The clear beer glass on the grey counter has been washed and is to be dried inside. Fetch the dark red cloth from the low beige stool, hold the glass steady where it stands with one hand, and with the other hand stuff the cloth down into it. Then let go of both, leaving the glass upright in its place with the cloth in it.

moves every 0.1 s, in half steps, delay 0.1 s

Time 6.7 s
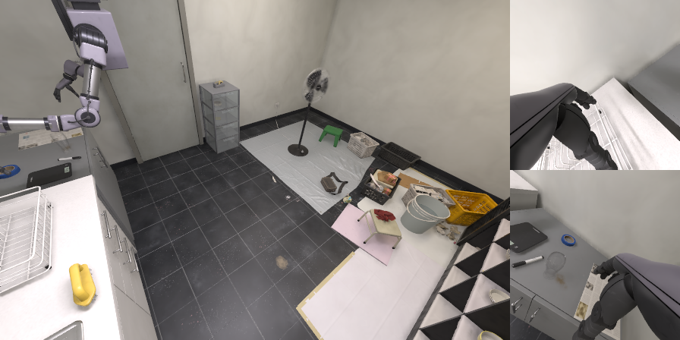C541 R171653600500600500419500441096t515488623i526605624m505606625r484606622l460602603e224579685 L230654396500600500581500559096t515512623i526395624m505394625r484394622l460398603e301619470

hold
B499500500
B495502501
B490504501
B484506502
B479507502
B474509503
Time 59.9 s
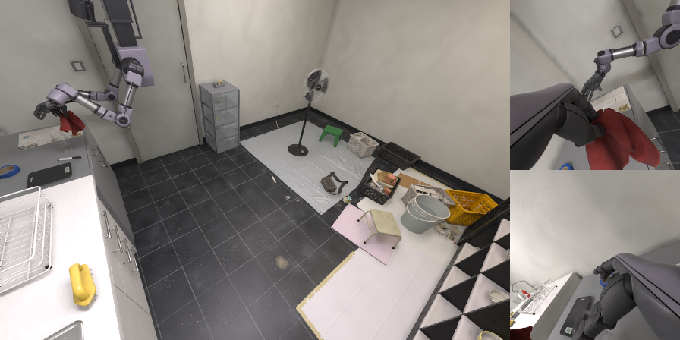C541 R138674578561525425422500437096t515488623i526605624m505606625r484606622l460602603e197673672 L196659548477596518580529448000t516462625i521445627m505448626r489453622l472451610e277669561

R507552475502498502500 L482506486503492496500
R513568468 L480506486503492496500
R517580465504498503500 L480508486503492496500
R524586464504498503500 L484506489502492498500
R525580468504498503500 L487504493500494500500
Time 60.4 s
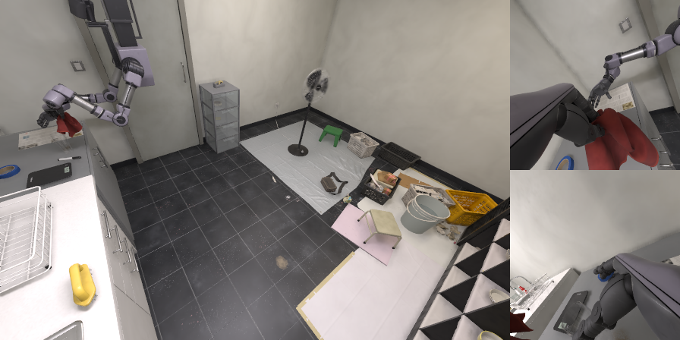C541 R141690571562527427424500435096t515488623i526605624m505606625r484606622l460602603e197671667 L192661545479596519584528454000t516462625i521445627m505448626r489453622l472451610e272668563

R525574474505498503500
R525560478
R520542484504500503500 L500498498500500500500
R512528490 L500500498
R505514495
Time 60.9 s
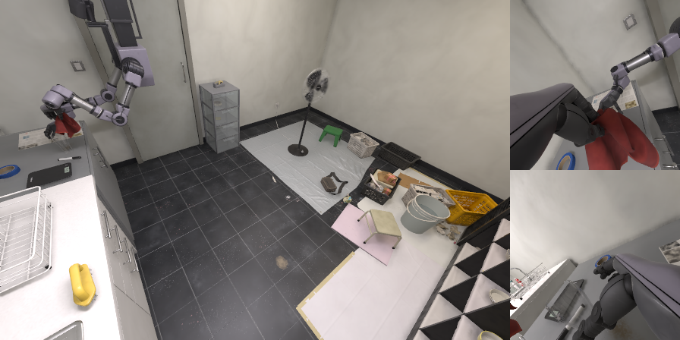C541 R147707565562531428424500434096t515488623i526605624m505606625r484606622l460602603e197669662 L190661544478596518585528456000t516462625i521445627m505448626r489453622l472451610e271668563

hold
hold
hold
hold
hold
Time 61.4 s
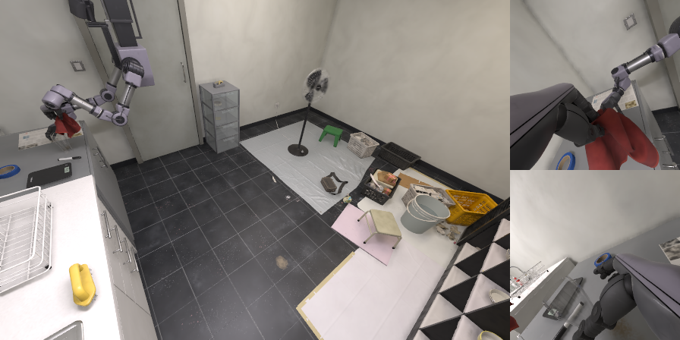C541 R147707564562531428424500435096t515488623i526605624m505606625r484606622l460602603e197669662 L190661544478596518585528456000t516462625i521445627m505448626r489453622l472451610e271668563

hold
R505502495500498500500
R511506488
R517510477
R522514470
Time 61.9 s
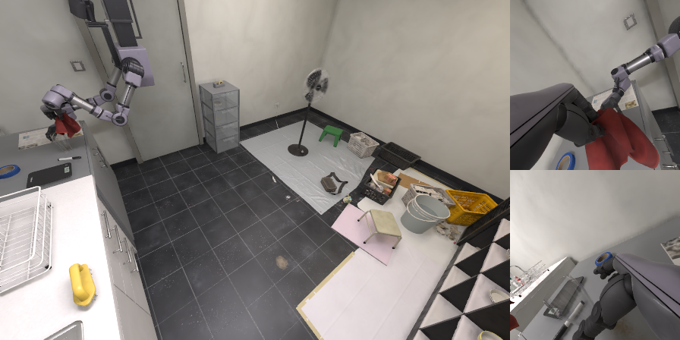C541 R148708563563531429425500434096t515488623i526605624m505606625r484606622l460602603e197668660 L190661544478596518585528456000t516462625i521445627m505448626r489453622l472451610e271668563

R527516467
R529516465
R529516467
R529514467
R526514471
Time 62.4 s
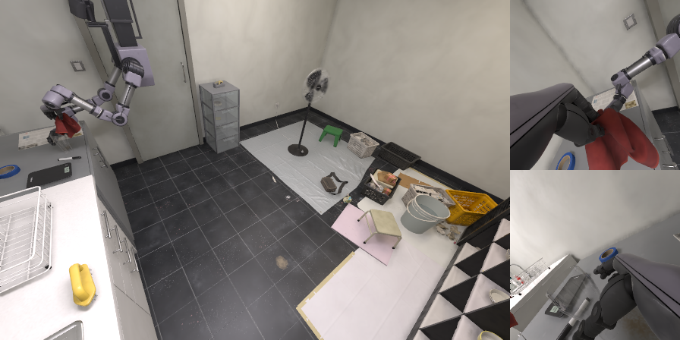C541 R157713553563531429425500434096t515488623i526605624m505606625r484606622l460602603e198664654 L190661544478596518585528456000t516462625i521445627m505448626r489453622l472451610e271668563

R522512474
R516508481
R511504488
R505504495
hold
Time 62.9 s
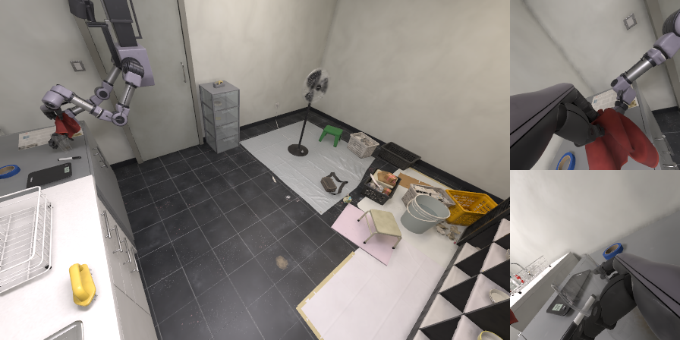C541 R161715549563531429425500434096t515488623i526605624m505606625r484606622l460602603e197660650 L190661544478596518585528456000t516462625i521445627m505448626r489453622l472451610e271668563

hold
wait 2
Rt500503501i500497501m500497500r500497500l500498501
Rt500505501i500495501m500495500r500495500l501497502
Rm500495500
Rt500504501i500495500m500495500r500495500
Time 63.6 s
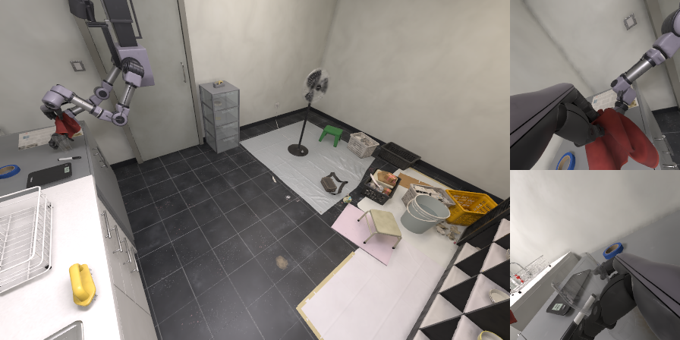C541 R160715549563531429425500434095t515492624i525601626m505603625r484602622l461600604e196660650 L190661544478596518585528456000t516462625i521445627m505448626r489453622l472451610e271668563

Rt500506500i500495500m500495500r500495500l501496502
Rm500495500r500495500l501496502
Ri500495500m500495500r500495500l501496502
Rt500504500i500496500m500495500r500495500l501496502
Rt500505500i500496500m500495500r500495500l501496502
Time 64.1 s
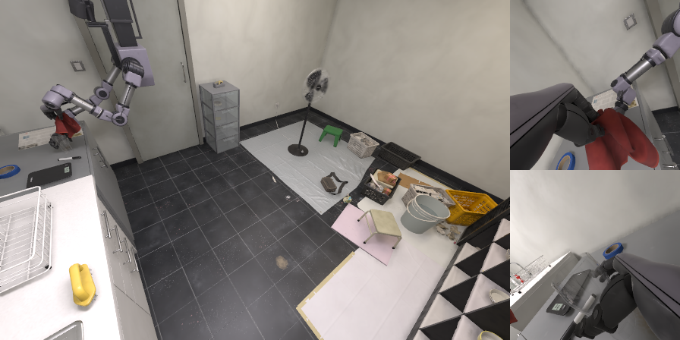C541 R160715549563531429425500434081t515499624i525594626m505595625r485595622l462594607e196660650 L190661544478596518585528456000t516462625i521445627m505448626r489453622l472451610e271668563

Rt500506500i500496500m500495500r500495500l501496501
Rt500505500i500496500m500495500r500495500l501496501
Rt500505500i500496500m500495500r500495500l501495501
Rt500505500i500496500m500495500r500495500l501496500
Rt500505500i500495500m500495500r500495500l500499499
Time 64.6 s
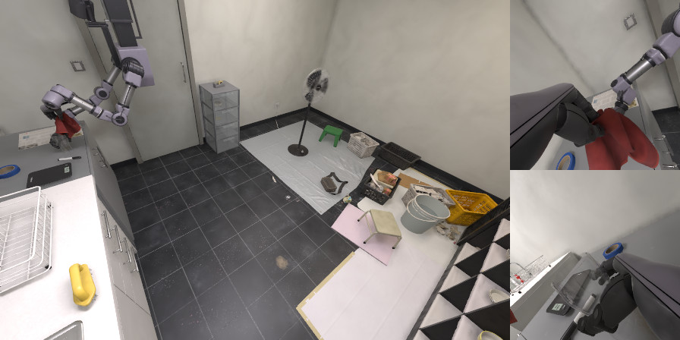C541 R160715549563531429425500434067t515506624i524588626m505588625r486587622l464584611e196660650 L190661544478596518585528456000t516462625i521445627m505448626r489453622l472451610e271668563

Rt500504500i500495500m500495500r500495500l500501498
Rt500504500i500495500m500495500r500495500l499503498
Rt499500500i500501500m500495500r500495500
Rt500502500i500499500m500499500l500499499
Rt500510500i500496500m500499500r500499500l501495500
